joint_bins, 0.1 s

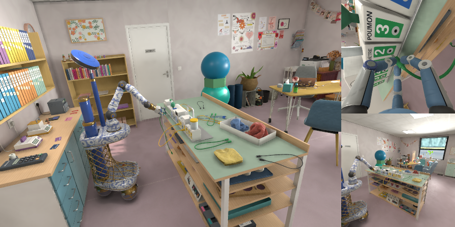R joints -25 27 -35 120 -56 -32 -109, 646 23 910, 78 21 -59, -62 18 -76, 12, tips 0 -12 145, 14 6 146, -13 6 146. Torso joints 440. Base. Camera 255 -1925 1660, 21 91 -36, 96 -26 -8

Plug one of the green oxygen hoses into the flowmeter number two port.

128 128 128 128 128 128 128 0 128 128 128 128 128 128 128 128 128 128 128 128 128
